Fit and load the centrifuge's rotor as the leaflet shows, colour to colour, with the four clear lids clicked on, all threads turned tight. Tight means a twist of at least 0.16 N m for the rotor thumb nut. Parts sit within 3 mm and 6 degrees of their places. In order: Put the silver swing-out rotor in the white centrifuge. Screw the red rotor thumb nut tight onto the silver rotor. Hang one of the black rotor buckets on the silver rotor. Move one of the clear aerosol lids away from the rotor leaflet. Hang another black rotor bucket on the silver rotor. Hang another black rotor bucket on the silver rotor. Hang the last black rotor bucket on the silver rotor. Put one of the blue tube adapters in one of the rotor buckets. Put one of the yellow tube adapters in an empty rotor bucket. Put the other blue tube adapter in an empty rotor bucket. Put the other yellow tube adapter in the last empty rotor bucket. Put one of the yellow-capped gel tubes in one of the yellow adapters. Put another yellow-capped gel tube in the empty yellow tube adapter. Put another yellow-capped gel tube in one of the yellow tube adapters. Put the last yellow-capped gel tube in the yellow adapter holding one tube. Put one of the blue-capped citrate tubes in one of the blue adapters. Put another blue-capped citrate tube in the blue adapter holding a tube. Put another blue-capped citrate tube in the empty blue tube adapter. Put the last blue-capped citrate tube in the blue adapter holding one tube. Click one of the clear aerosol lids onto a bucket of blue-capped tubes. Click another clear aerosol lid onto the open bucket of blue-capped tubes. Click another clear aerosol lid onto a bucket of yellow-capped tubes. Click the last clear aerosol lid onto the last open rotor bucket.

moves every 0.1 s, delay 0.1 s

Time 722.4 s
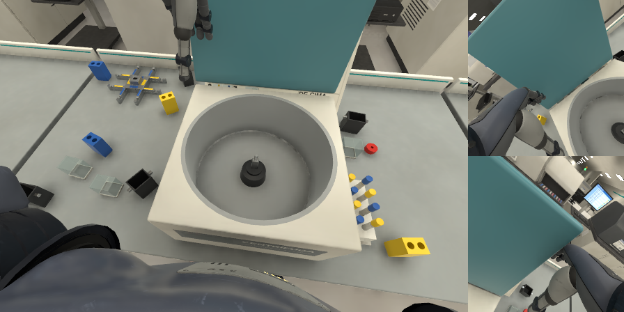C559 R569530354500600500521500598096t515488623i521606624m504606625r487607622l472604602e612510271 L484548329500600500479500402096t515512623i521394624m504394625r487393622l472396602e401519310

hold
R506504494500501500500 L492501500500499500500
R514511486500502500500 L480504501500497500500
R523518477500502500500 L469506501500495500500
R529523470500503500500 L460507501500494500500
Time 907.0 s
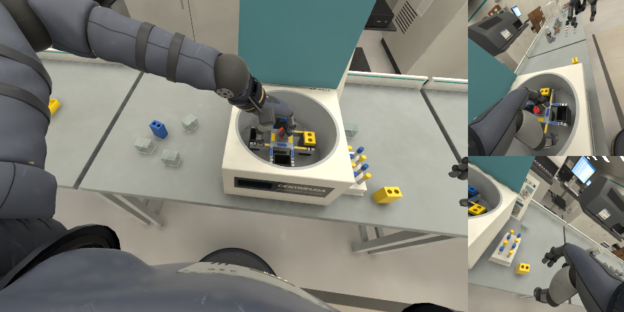C559 R620598290500600500536500593050t515514624i524579625m506579625r490540566l479539560e630563189 L521606330506599489412500453052t515487624i524420626m506419625r490460566l478461560e417533324

L452504522502492502500e461503482
L452505521501493502500e460503479
L452505521501494501500e463504477
L452505521501496501500e465505476
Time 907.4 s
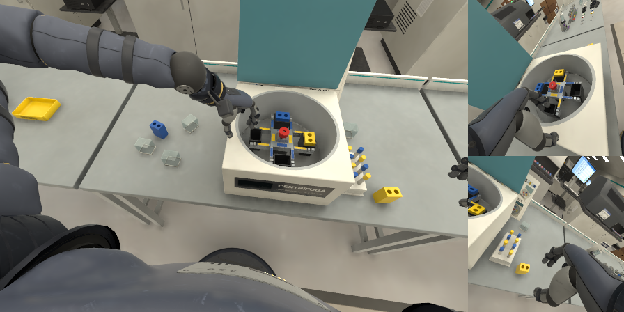C559 R620598290500600500536500593050t515514624i524579625m506579625r490540566l479539560e630563189 L499608340505599492418500443052t515487624i524420626m506419625r490460566l478461560e399535315

L452506520502496501500e469507476
L452507520502496501500
L452509521501495502500
L453510521501494502500
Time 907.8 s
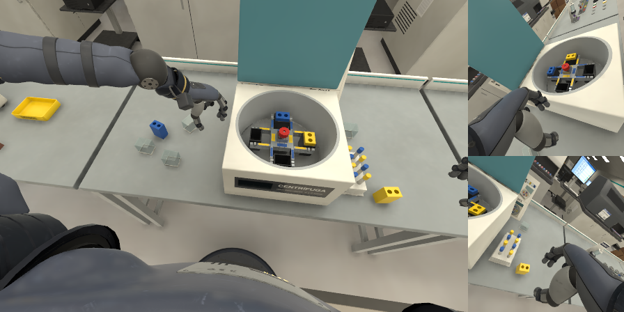C559 R620598290500600500536500593050t515514624i524579625m506579625r490540566l479539560e630563189 L481610348505600494421500438052t515487624i524420626m506419625r490460566l478461560e389538307

L453511522501493502500
L454512522501491501500
L454513522502490501500
L454514522502489502500
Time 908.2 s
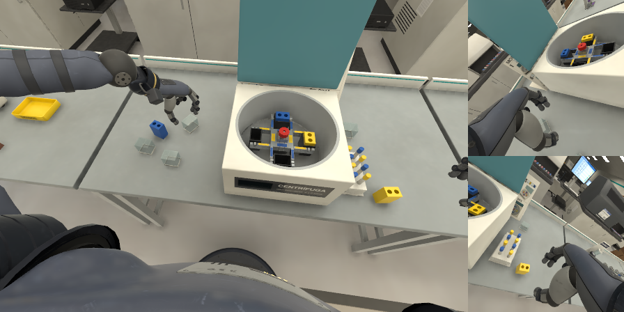C559 R620598290500600500536500593050t515514624i524579625m506579625r490540566l479539560e630563189 L460615357504600496429500430052t515487624i524420626m506419625r490460566l478461560e380543297

L455515523501488502500
L456516524501487501500
L457518523501487502500
L458520522501487502500
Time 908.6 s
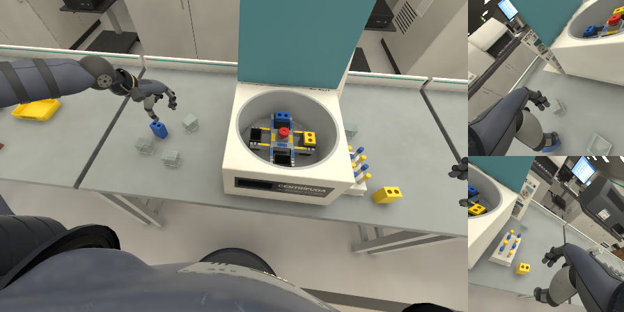C559 R620598290500600500536500593050t515514624i524579625m506579625r490540566l479539560e630563189 L440622367502600498442500418052t515487624i524420626m506419625r490460566l478461560e376547292

L465522519501489501500
L473525514501491501500
L486524508
L496521502
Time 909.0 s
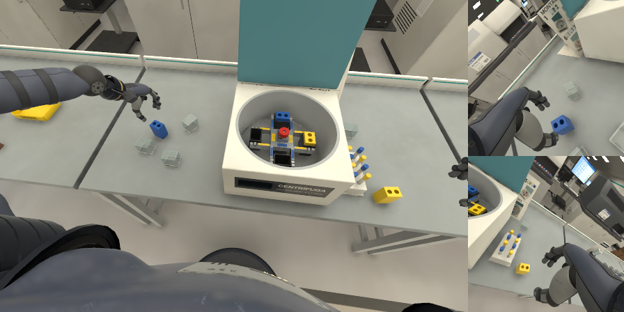C559 R620598290500600500536500593050t515514624i524579625m506579625r490540566l479539560e630563189 L425632376501600499457500410052t515487624i524420626m506419625r490460566l478461560e376549292

L500513500
L500505500
L500501500
hold
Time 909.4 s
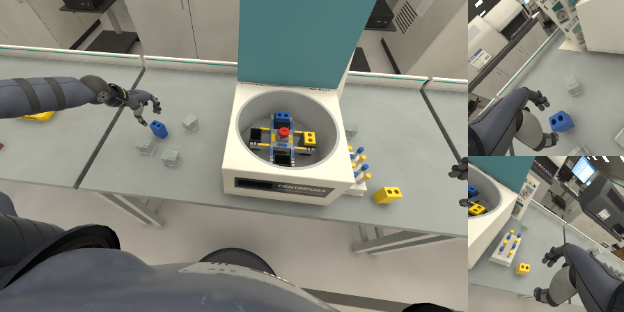C559 R620598290500600500536500593050t515514624i524579625m506579625r490540566l479539560e630563189 L424638376500600500458500409052t515487624i524420626m506419625r490460566l478461560e377551294

hold
L502514502500503501500
L503527504500506501500
L502528503500505500500
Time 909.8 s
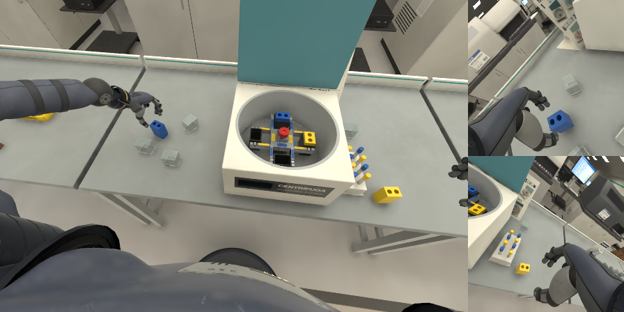C559 R620598290500600500536500593050t515514624i524579625m506579625r490540566l479539560e630563189 L424642377499600500455499411052t515487624i524420626m506419625r490460566l478461560e378552296

L501521502
L500512500
L500504499
hold
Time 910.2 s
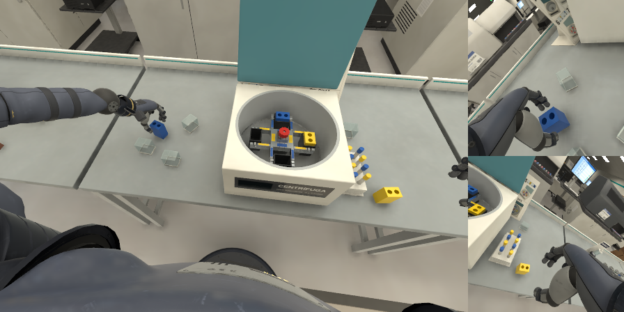C559 R620598290500600500536500593050t515514624i524579625m506579625r490540566l479539560e630563189 L424650377500600500452500412052t515487624i524420626m506419625r490460566l478461560e382555300

L500500500
hold
hold
L500501500t500495500i500504500m500504500
Lt500488500i500512500m500512500
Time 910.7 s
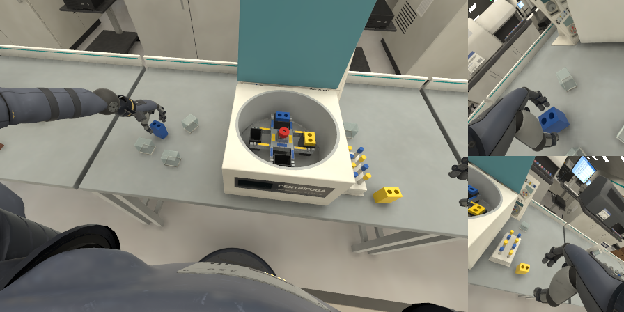C559 R620598290500600500536500593050t515514624i524579625m506579625r490540566l479539560e630563189 L424650377500600500452500412052t515487624i524420626m506420625r490460566l478461560e382556300

L501501501t500488500i500512500m500512500
Lt500489500i500513500m500512500
L500500500t500491500i500506500m500505500
Lt500496499i499503499m500502499
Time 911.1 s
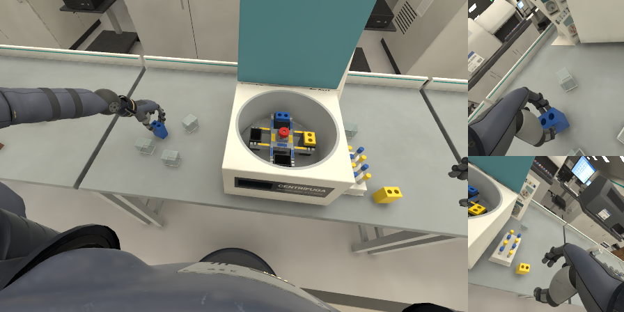C559 R620598290500600500536500593050t515514624i524579625m506579625r490540566l479539560e630563189 L425650378500600500452500412030t515476625i524432626m506431626r490460566l478461560e382556300

Lt501486496i499506497m500506497r500500498l501499498
Lt502477492i498512496m499511495r500500497
Lt503475492r500500497l501499497
Lt503474492i498514496m499513495r500500497
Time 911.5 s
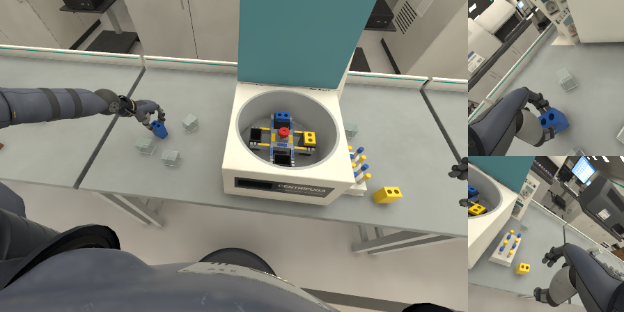C559 R620598290500600500536500593050t515514624i524579625m506579625r490540566l479539560e630563189 L425650378500600500452500412028t515475624i524433625m506432625r490459564l479461558e382556300

L500498500t503475492r500500497l500500498
L500491500r500500497l500500498
L502482499r500500497l500500498
L510474495
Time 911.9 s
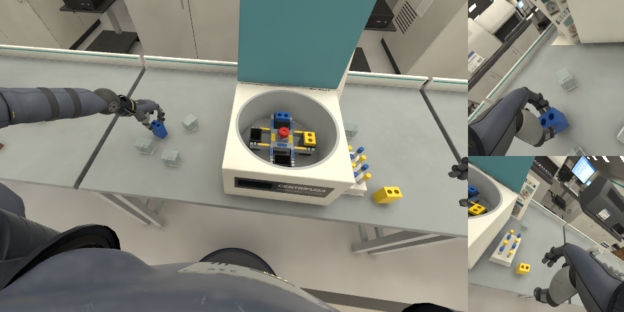C559 R620598290500600500536500593050t515514624i524579625m506579625r490540566l479539560e630563189 L425649378500600500452500412027t515475624i524433625m506433625r490460561l479460555e381555299

L519470490r500499497l500499498
L529468485
L536468482500499500500
L539469481t502475492r499499499l500499498
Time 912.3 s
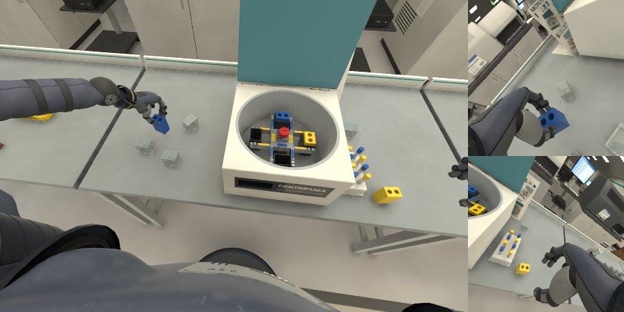C559 R620598290500600500536500593050t515514624i524579625m506579625r490540566l479539560e630563189 L432637374500600500452500412027t515475624i524433625m506433625r490459558l478459553e378551296

L539469480500499499500
L539470480499498499500e504491505
L540470481r500499499e507489510
L541470481500498500500e511490514
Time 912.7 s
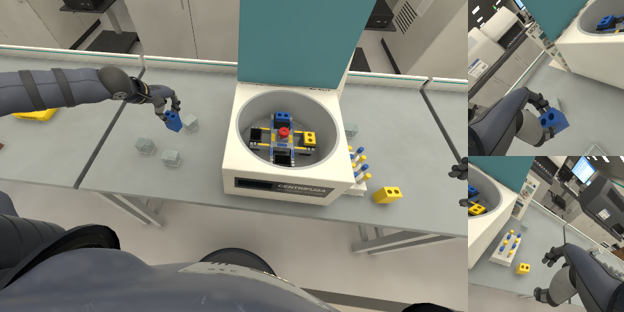C559 R620598290500600500536500593050t515514624i524579625m506579625r490540566l479539560e630563189 L449623365500600500454500411027t515475624i524433625m506433625r490458557l478458551e378549296

L541470481500498500500e513490516
L541471482499497500500e518488520
L541471484499496500500e522486523
L542471485500495500500e526485525
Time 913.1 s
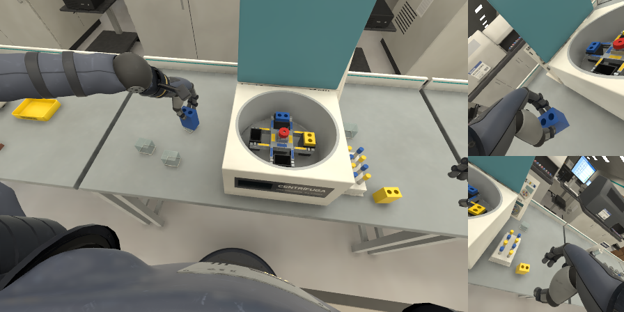C559 R620598290500600500536500593050t515514624i524579625m506579625r490540566l479539560e630563189 L467610357500600500458500409027t515475624i524433625m506433625r490457556l478458551e384544303

L544472486500494500500e534482528
L546476487500492500500e541482530
L547480487499491500500e547483529
L548486485499492500500e552486527
